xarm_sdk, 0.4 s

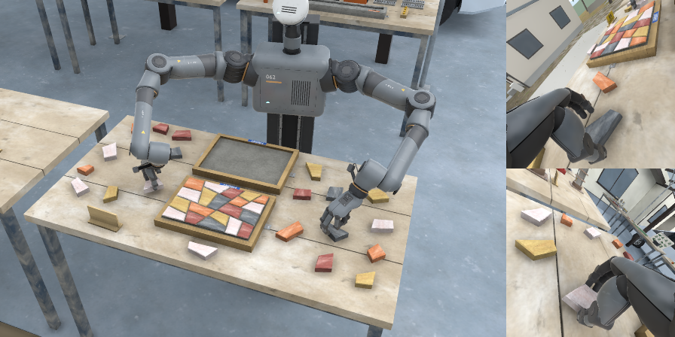R 459 -464 14, 1 0 -100, -79 -61 -1, 41, tips 17 15 124, 26 72 125, 6 73 125, -13 40 60. L 579 215 16, -1 0 -100, -64 77 1, 63, tips 17 -7 124, 27 -87 125, 6 -87 125, -13 -40 67. Base. Camera 1768 129 1190, -77 -12 -63, -16 99 0
right.set_servo_cartesian([458.6, -464.1, 13.5, -179.7, -0.3, -52.2])
right.set_gripper_position(367)
right.move_thumb(16.8, 14.6, 123.7)
right.move_index(25.8, 72.4, 125.0)
right.move_middle(5.6, 72.8, 125.2)
right.move_ring(-13.2, 40.1, 60.2)
left.set_servo_cartesian([578.5, 215.4, 15.5, 179.5, -0.2, -140.4])
left.set_gripper_position(556)
left.move_thumb(17.1, -7.4, 123.8)
left.move_index(27.2, -86.6, 124.6)
left.move_middle(5.6, -86.6, 124.6)
left.move_ring(-13.1, -40.5, 66.6)
base.move(0.0, 0.0, 0.0)

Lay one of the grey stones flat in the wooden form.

right.set_servo_cartesian([420.1, -383.9, 52.0, -179.4, 0.0, -61.0])
right.set_gripper_position(235)
right.move_thumb(17.9, 31.7, 121.2)
right.move_index(24.9, 64.0, 123.5)
right.move_middle(5.6, 63.4, 122.7)
right.move_ring(-13.2, 41.1, 57.6)
left.set_servo_cartesian([577.9, 215.9, 15.9, 179.6, -0.2, -140.4])
left.set_gripper_position(558)
left.move_thumb(17.1, -7.0, 123.8)
left.move_index(27.1, -86.8, 124.5)
left.move_middle(5.6, -86.8, 124.6)
left.move_ring(-13.0, -40.0, 66.6)
